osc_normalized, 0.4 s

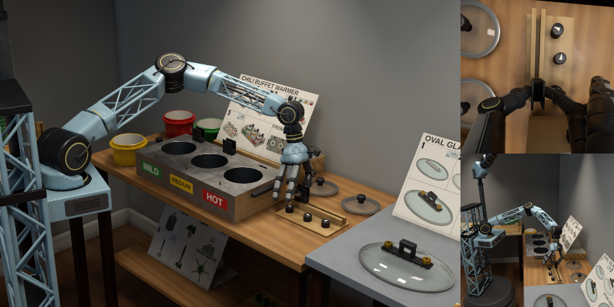R 835 -229 79, 4 -27 -96, -95 -30 4, 17, tips 0 -21 175, 30 108 171, 0 19 177, -30 108 170. Base. Camera -287 -1910 1066, 41 82 -39, 90 -44 0

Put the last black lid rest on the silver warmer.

[0.000, 0.002, 0.067, 0.000, 0.000, 0.000, 0.97, 0.000, 0.000, 0.000, 0.000, 0.000, 0.000, 0.000, 0.000, 0.000, 0.000, -0.036, 0.021, 0.000, 0.000, 0.000]
